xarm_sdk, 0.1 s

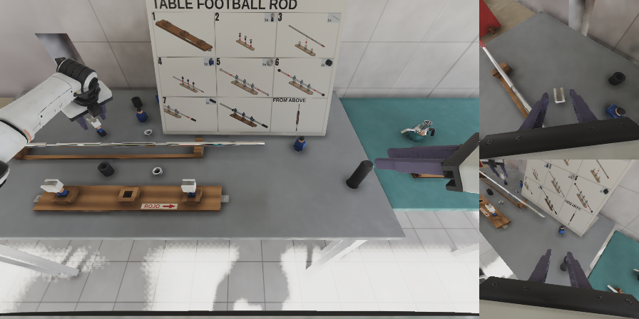R 433 -332 986, 58 40 -70, 57 -82 0, 38. L 689 500 873, 33 46 -82, 81 -59 0, 54. Base. Head 0 52. Camera 145 0 1352, 62 0 -79, 0 -100 0
right.set_servo_cartesian([433.3, -332.2, 986.4, 179.8, -45.2, 35.1])
right.set_gripper_position(253)
left.set_servo_cartesian([688.7, 500.3, 873.3, -179.8, -34.8, 53.7])
left.set_gripper_position(361)
base.move(0.0, 0.0, 0.0)
head.move(0.0, 52.0)

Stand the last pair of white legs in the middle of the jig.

right.set_servo_cartesian([433.6, -332.4, 986.6, 179.8, -45.2, 35.1])
left.set_servo_cartesian([692.7, 505.0, 861.8, -180.3, -35.1, 53.6])
base.move(-0.2, 0.0, 0.0)
head.move(-0.1, 51.9)
